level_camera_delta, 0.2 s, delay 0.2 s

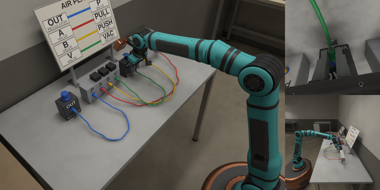R -53 777 1027, -23 95 19, -63 0 -78, 13. Camera 1697, 0 69 72, 100 1 0

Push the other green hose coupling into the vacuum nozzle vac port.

R487501511500500500488
